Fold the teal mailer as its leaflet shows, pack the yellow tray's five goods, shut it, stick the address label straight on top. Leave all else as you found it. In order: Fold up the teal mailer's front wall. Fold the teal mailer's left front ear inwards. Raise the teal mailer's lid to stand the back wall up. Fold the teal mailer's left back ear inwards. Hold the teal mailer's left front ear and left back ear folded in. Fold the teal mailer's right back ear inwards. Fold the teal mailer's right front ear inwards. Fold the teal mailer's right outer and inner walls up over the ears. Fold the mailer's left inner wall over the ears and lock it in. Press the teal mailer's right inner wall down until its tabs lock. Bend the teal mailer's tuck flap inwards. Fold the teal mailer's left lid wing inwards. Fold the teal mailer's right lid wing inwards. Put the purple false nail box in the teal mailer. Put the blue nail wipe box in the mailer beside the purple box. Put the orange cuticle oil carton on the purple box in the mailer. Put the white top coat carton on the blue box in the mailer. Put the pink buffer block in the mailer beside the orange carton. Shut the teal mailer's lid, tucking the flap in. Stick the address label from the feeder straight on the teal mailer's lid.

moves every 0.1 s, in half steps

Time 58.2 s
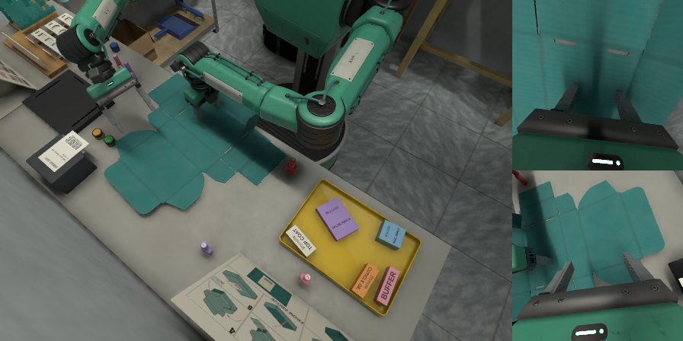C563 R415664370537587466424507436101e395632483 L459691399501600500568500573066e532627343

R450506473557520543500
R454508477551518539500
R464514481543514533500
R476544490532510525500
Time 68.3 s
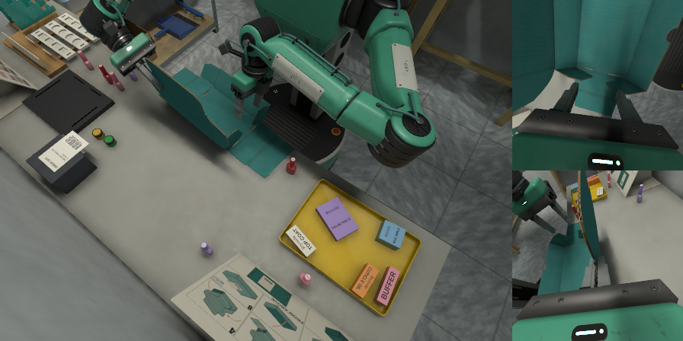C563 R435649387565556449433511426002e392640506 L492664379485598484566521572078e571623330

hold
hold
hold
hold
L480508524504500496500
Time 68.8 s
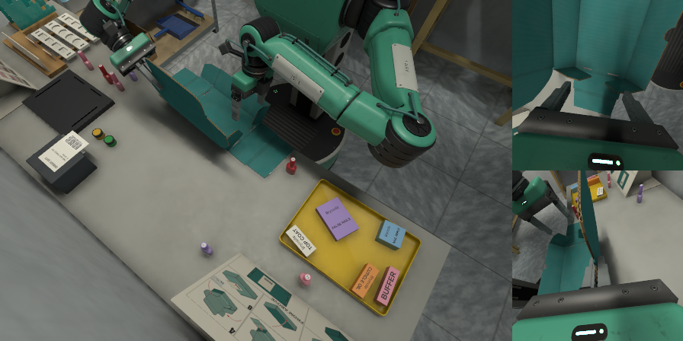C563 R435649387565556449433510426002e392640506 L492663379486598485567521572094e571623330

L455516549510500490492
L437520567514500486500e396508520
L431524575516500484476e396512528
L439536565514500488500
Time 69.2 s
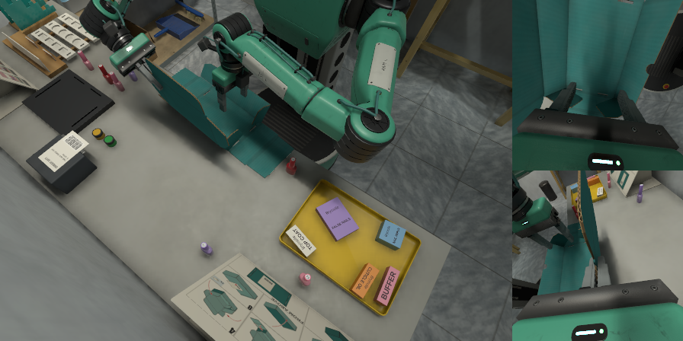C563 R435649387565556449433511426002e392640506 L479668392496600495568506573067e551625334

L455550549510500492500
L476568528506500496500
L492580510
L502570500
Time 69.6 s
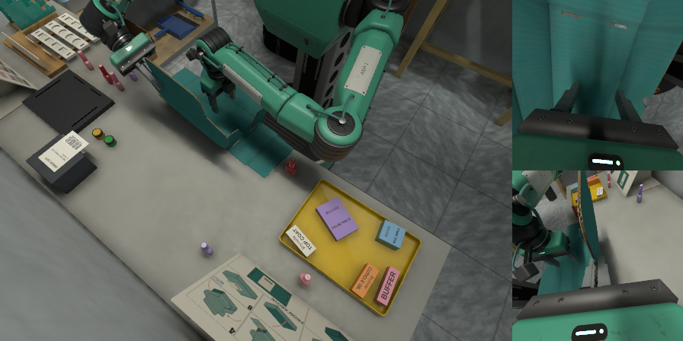C563 R435649388565556449433510426002e392640506 L472683399501600500568500573067e542634338

L502554500
L502538500
L500526498
R500496498 L492518488
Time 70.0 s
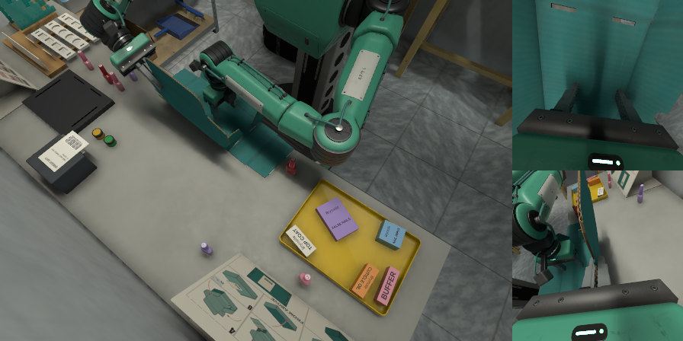C563 R435649388565556449433511426002e392640506 L472691399500600500568501574067e543638339

R498494496 L482518478
R496500496 L474518470
R496506498 L475518468
L476518470
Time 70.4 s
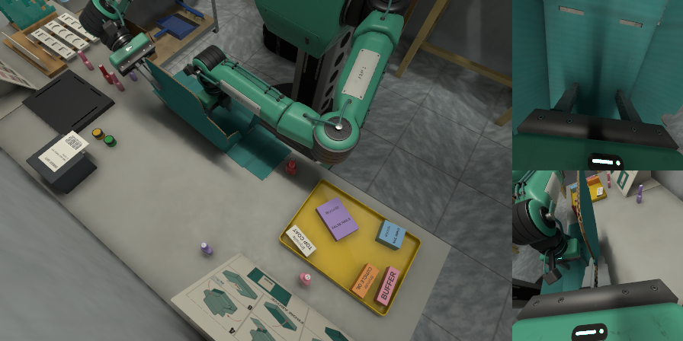C563 R435649387565557449433509426002e392640506 L468691394501600500568499573065e542638339

L478518474
L486518482
hold
hold
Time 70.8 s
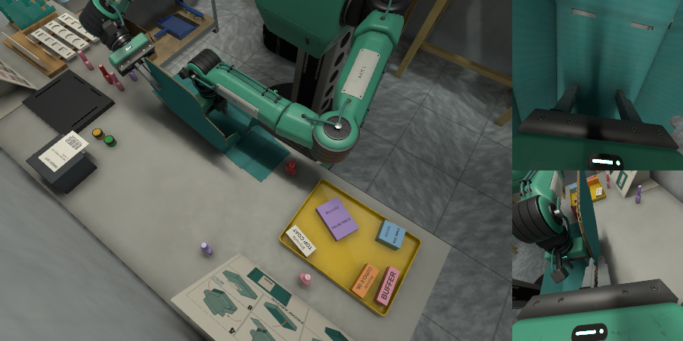C563 R434649387564557448433509427002e392640506 L465691392500600500568499573067e541638339

R510506506 L498516494
R518504514 L500516496e500498500
R520506516 L502516498e504500498
R518510514 L504512500
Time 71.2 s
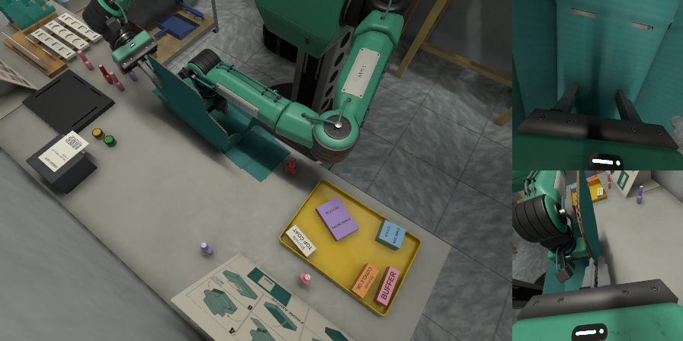C563 R436649389564557448433508427002e392640508 L465691392500600500568500573067e542637339

R514512510 L510488500
L520458500496500502500
L534422495492500508500
L550406485488498512508
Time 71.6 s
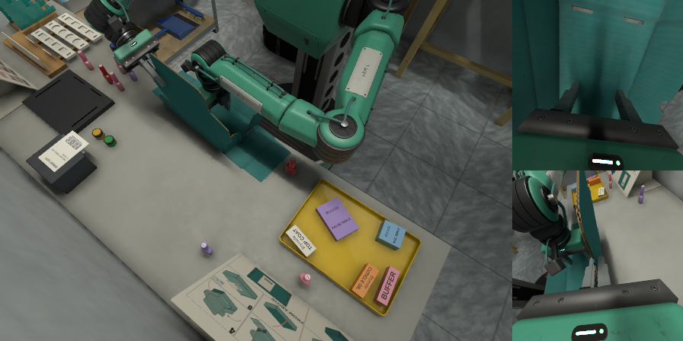C563 R437648390564557448433508427002e392640509 L469682391498600497568503573067e545632337

L568416477488500512500
L580434473488500510517
L588452469490500510500
L588468471492500508511e590478481
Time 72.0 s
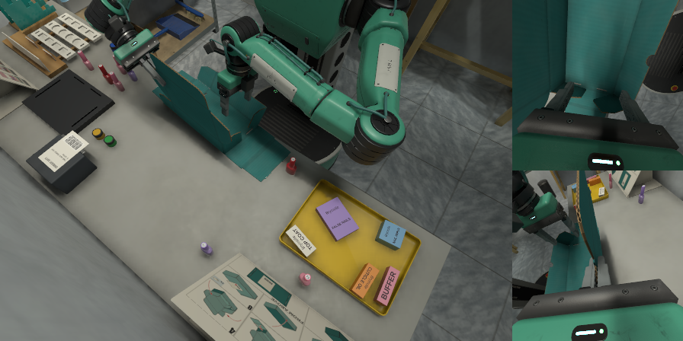C563 R437648390564557448433508427002e392640509 L486667386489599488567516573084e561624331

L568480479494500504500
L540488489496500502500
L518494494
L506498498498500500500
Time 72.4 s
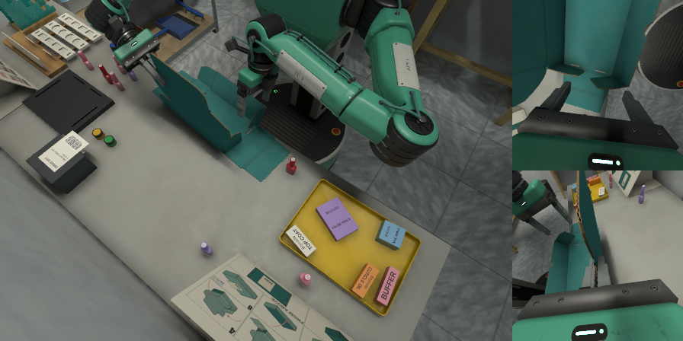C563 R437648390564557448433509427002e392640509 L496664382486598485566520572095e572622330

hold
hold
L500528500502500498500
L496552498506500496500
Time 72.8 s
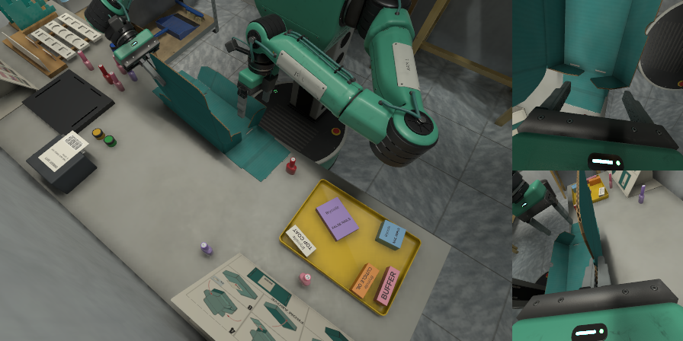C563 R437648390564557448433508427002e392640509 L496666382487598485567520572095e572623330

L488544490508500494500
L480522480506500494500
L474510474508500494500
L472510472508500492500
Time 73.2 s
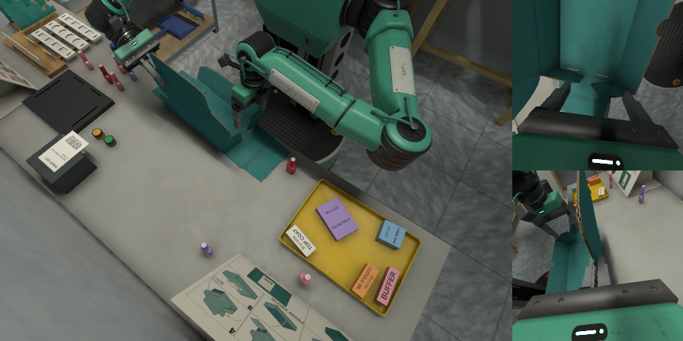C563 R437648390564557448433508427002e392640509 L492672379492599491568512573095e571627330

L474518474508500492500
L480522478508500492500
L488526486508500494500
L496528494504498496490
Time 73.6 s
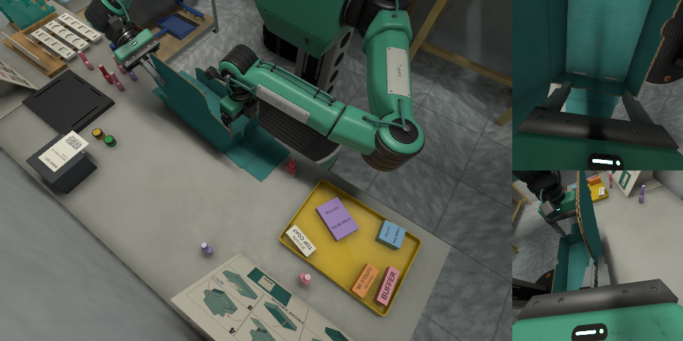C563 R437648390564557448433509427002e392640509 L487674374500600500568500573094e569629330

L502526500
L502522502498500502500
hold
hold
hold
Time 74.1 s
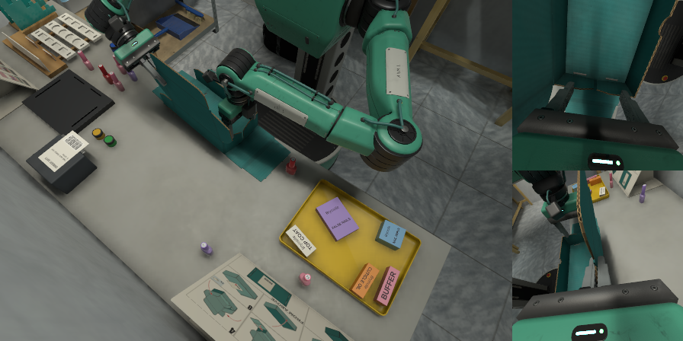C563 R437648391564556448433509426002e392640509 L487675373501600501568499574084e568630330

R504512500502500500531
hold
hold
hold
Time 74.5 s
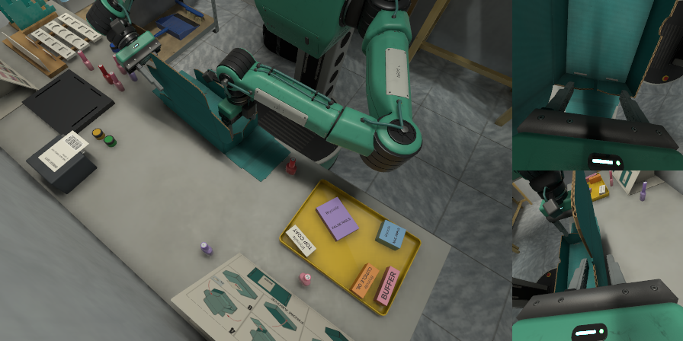C563 R438650390564557449433510427033e392640509 L487675373500600500568499574084e568630330

R488500514
R459502535
R435504555
R423504567 L504520504
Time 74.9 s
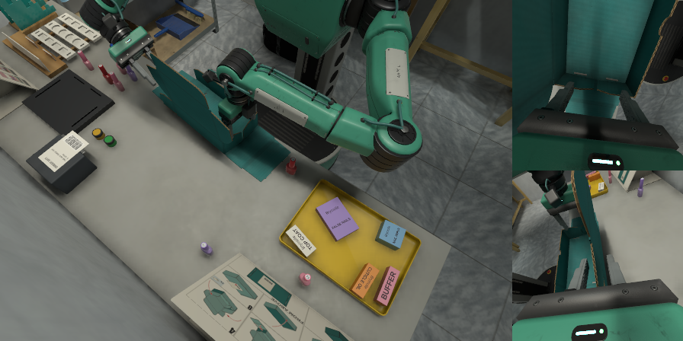C563 R429651398564557449433510427033e392640517 L487675373500600500568500574084e568630330

R429508561494492508467
R449510541486482520500
R468516521475472534500
R484520508465462545500
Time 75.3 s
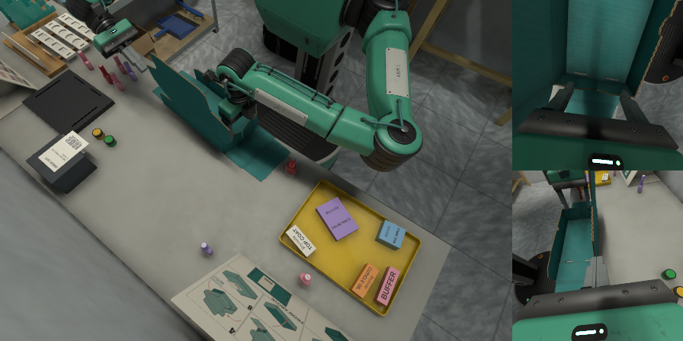C563 R417653407562560450443492419000e393641525 L487675373500600500568499574084e568630330

R490522502459456553500e500504496
R490524500457454555500
R490524500455452555500
R490522498455452555500
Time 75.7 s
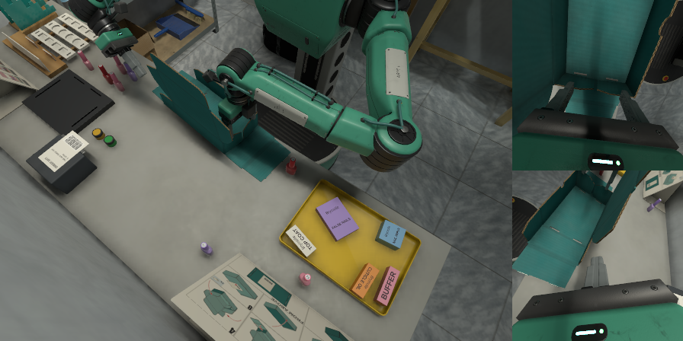C563 R414659408554567449486448416000e393644526 L487675373500600500568499574084e568630330

R490522498457452557500
R490522498455452557500
R490520498457456553500
R490518498461458551500e504506518
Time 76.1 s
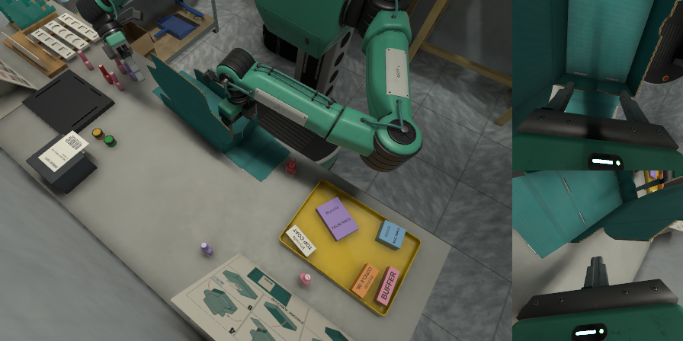C563 R412664407544569443539428443000e394647529 L487675373500600500568499574084e568630330

R500526492467466541500e504510510
R516540482480478528500
R530554474490488514500
R538560471496494506500
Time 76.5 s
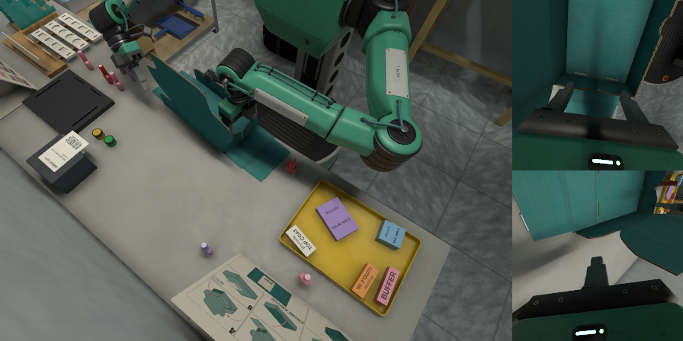C563 R414673404540568439564431465000e395651529 L487675373500600500568499574084e568630330

R542552483498500502500
R542540503498502504500
R546524525500504514500
R557510545506508526500
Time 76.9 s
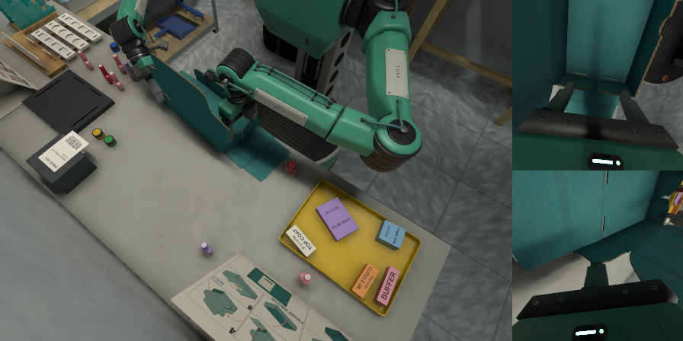C563 R423682404536570438568435466000e396654531 L487675373500600500568499574084e568630330

R575504537513512536500
R588500509521516540500
R578498473519516534500
R559496441514512524500
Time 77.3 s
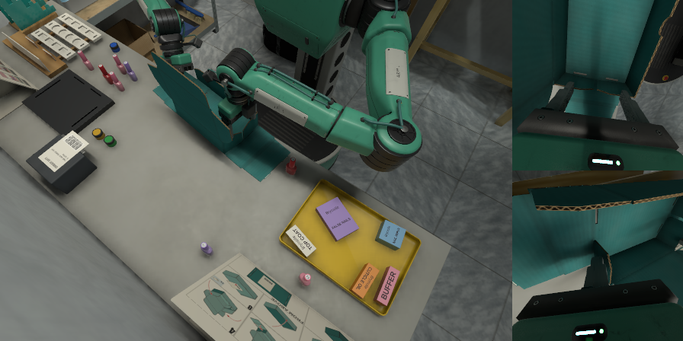C563 R440682406508583445578460451000e395653519 L487675373501600501568499573084e568630330

R535498429510506514500
R509498430506504508500
R501482458508502502500
R510456500516502494500
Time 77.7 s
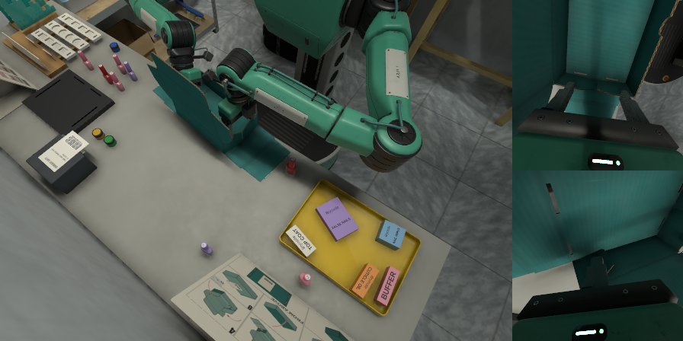C563 R444681393500587450578469446000e396653498 L487675373500600500568500573084e568630330

R519434532524504490500
R525428548528504488500
R529440568530502490500
R532462597530502494500
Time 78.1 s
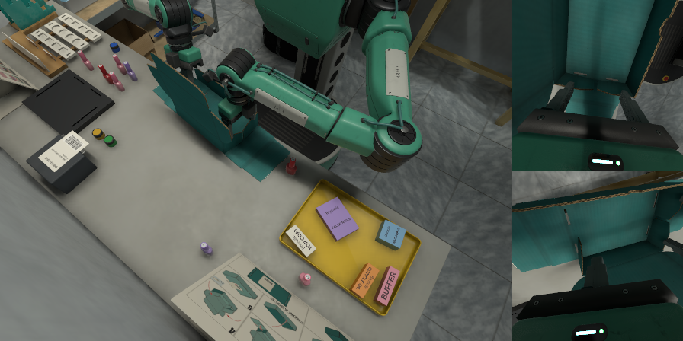C563 R449667404505595468575476439000e394643493 L487675373500600500568500573084e568630330

R534480615528502498500
R536486625526502498500
R534492615524502498500e491470538
R527500592520500498500e493460536
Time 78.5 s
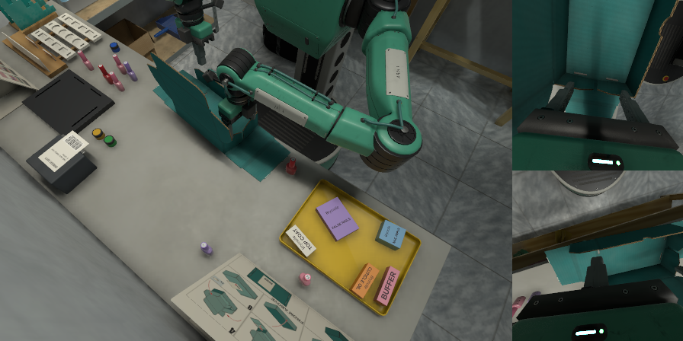C563 R456663429505599486574487434000e392637500 L487675373500600500568500573084e568630330

R517522560514500498500e495484532
R508554528e500522526
R502574508e504536520
R500576502502500500500e506538514
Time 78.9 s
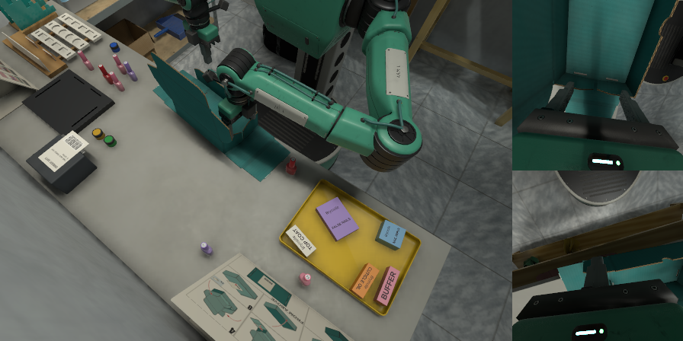C563 R458674437506600492574491433000e392639506 L487675373500600501568499573084e568630330

R484558496500500498500e504532528
R456530483498500496500
R445510465496500490500
R449502443498500484500
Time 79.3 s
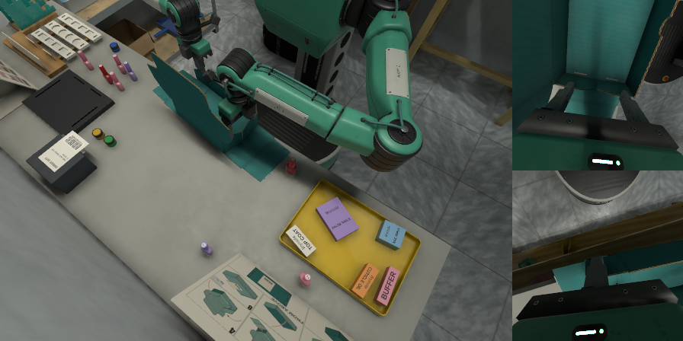C563 R450682433510599491573487433000e392643512 L487675373500600500568500573084e568630330

R473498428500500482500
R505496416500502480500
R537498427500502482500
R563498449502502484500
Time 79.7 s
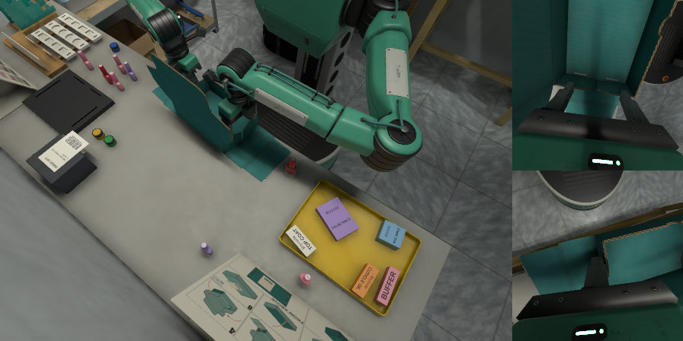C563 R451682417525597493570477432000e394647501 L487675373500600500568500574084e568630330

R572498475504500488500
R568500501504500492500
R544484509500500500500
R508454500494500514500
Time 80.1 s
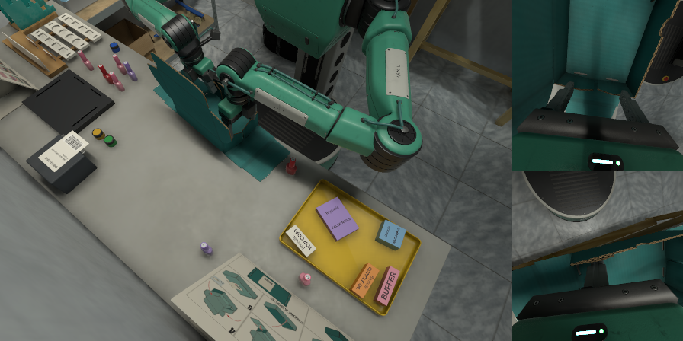C563 R463681415530595495568475432000e396648492 L487675373500600500568500573084e568630330

R480434494492500524540
R466430495492498526540
R448446509496498520540
R426470529502500514540
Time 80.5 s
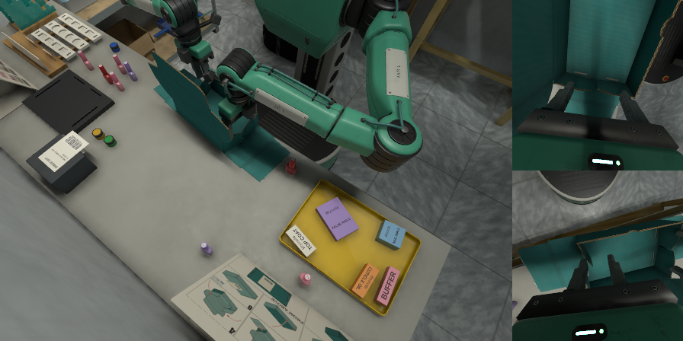C563 R456667414513599489573483433044e394638491 L487675373500600501568500573084e568630330

R407490545506500510540e485478574
R397496552508500508540 Le502504500
R403504548508500508526
R421516539506500508500
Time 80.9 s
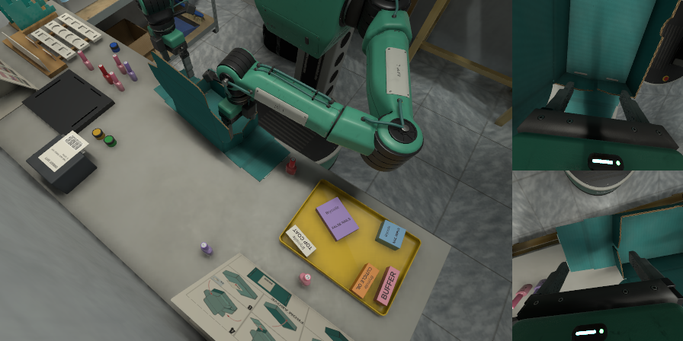C563 R434666425506600494574491433110e391634509 L487675373500600500568500573084e569629330

R450538525504500506500
R474562514
R492568504
R500550500
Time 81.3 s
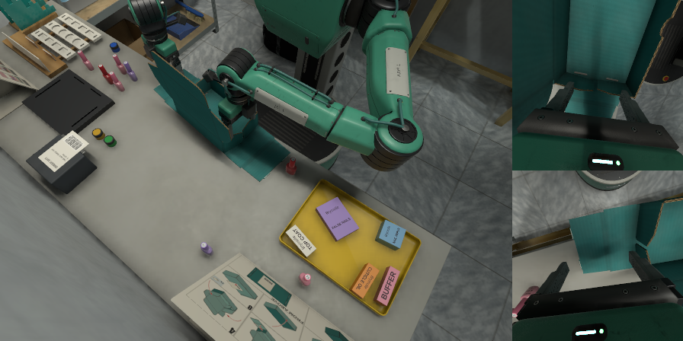C563 R427678428504600496574494433110e392639516 L487675373500600500568500573084e569629330

R502528498
R502512500
hold
hold
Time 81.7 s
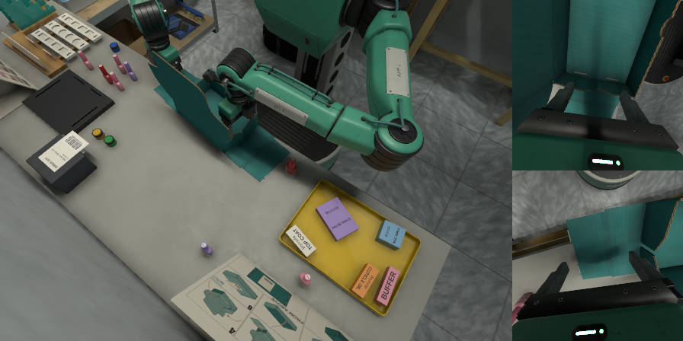C563 R427682428504600496574494433110e392640517 L487675373500600500568500573084e568629330

hold
hold
hold
R502496498
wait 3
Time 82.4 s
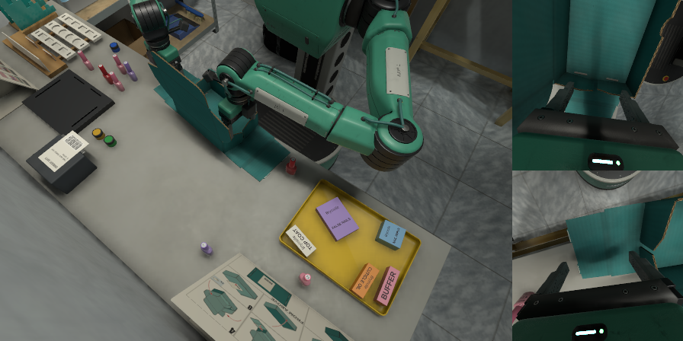C563 R427682428504600496574494433110e392640516 L487675373500600500568500573084e568629330

R508522504502504500500
R512544508502506500500
R510546506
R508534500
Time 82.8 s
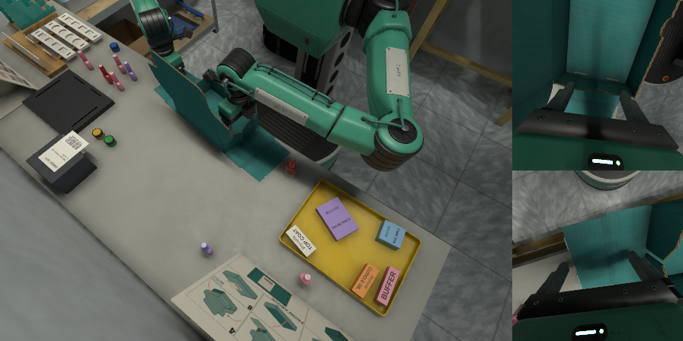C563 R429689429504600497572495431110e392643517 L487675373500600500568500573084e568629330

R514518488
R520508480
R518502484
R512494492
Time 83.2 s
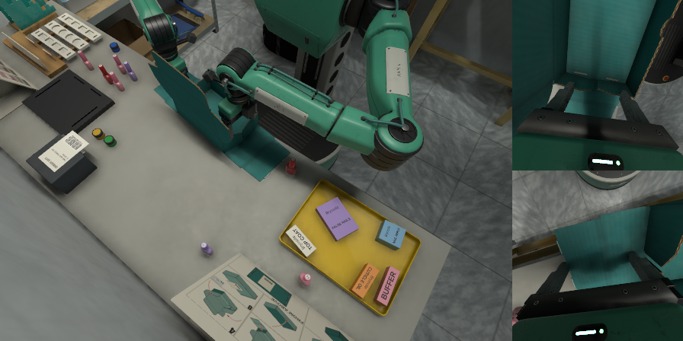C563 R430690428502600498572497431110e392644513 L487675373500600500568500573084e568629330

R510482494494500494500
R510468492492500492500
R512462490486500488500
R514460490480500482500
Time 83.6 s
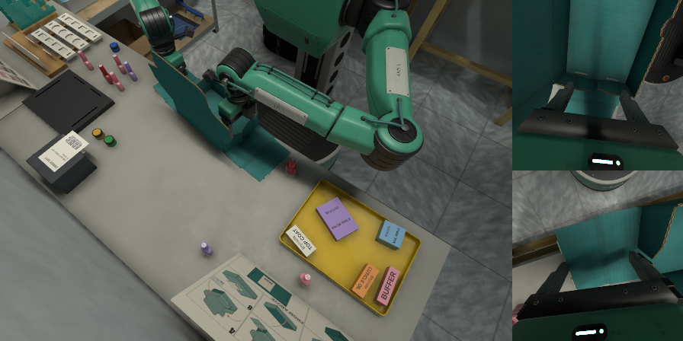C563 R431685427507600494571491431110e392643516 L487675373500600500568500573084e568629330

R514462490476498478500
R514464488474498476500
R514464488474500474500
R516464486472500472500
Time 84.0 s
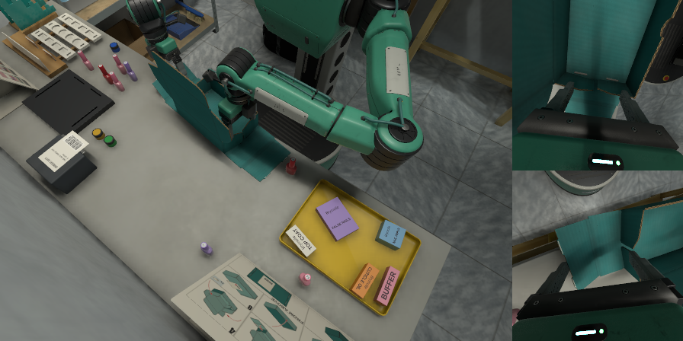C563 R432677426523595477568468434110e393642526 L487675373501600500568500573084e569629330

R524468476474500472500
R539474465476500476500
R557498447e499516462
R569526433496498494500e495524428
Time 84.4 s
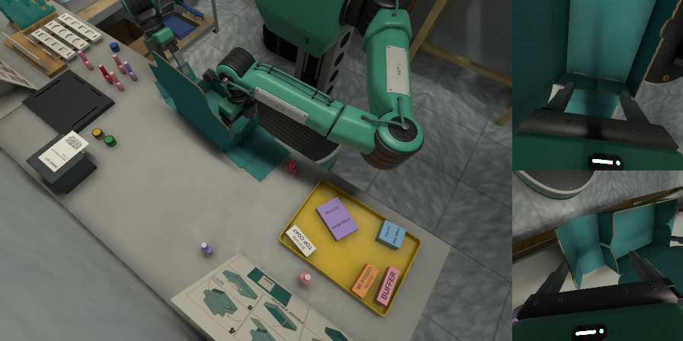C563 R437669421533588466563453439110e393642526 L487675374501600500568500573084e568629330

R569556435e501538432
R549572453
R506526492
R474476530496500498500
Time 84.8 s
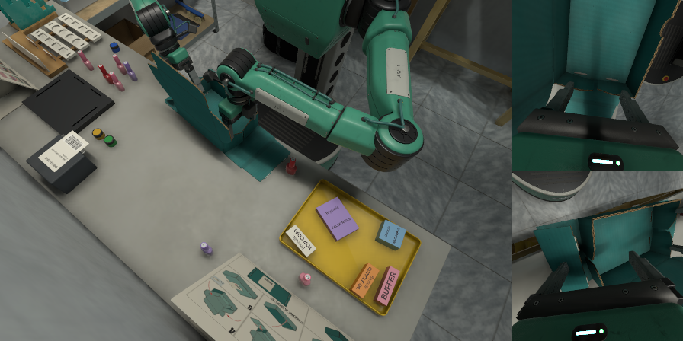C563 R446677413535588467563452439110e393647516 L487675373500600500568500573084e569629330

R461486541506500508500
R465516535516500518500
R482544518526500528500
R498558502533502535500
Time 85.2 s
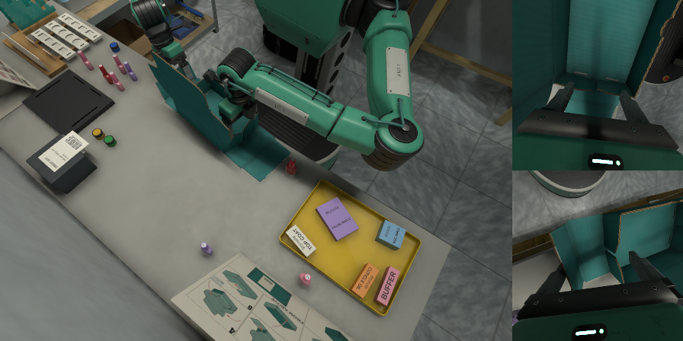C563 R439680420523595478569468435110e392644517 L487675373500600500568500574084e569629330

R506550494530502530500
R508534492520500520500
R504516496512500512500
R502504500504500504500
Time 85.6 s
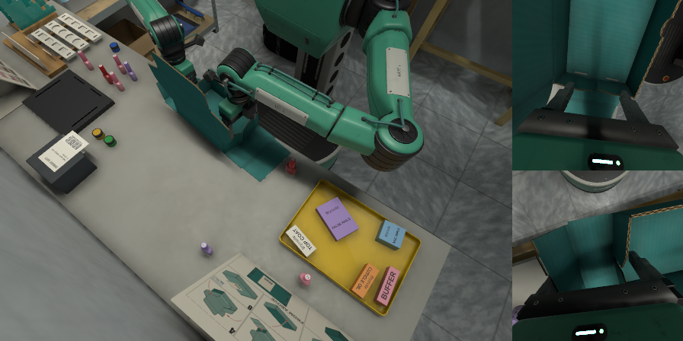C563 R440688419506600494572491431110e393645504 L487675373500600500568500574084e568629330

hold
R500500500
hold
R502502498
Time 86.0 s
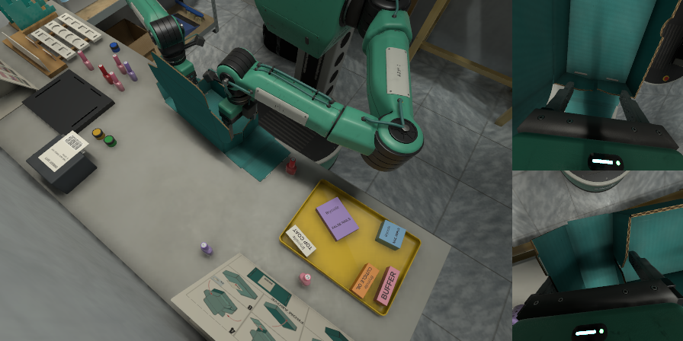C563 R440688419506600494572491431110e393645504 L487675373500600500568500574084e569629330

R508514492504500504500
R516522486506500506500
R522516478
R526504476
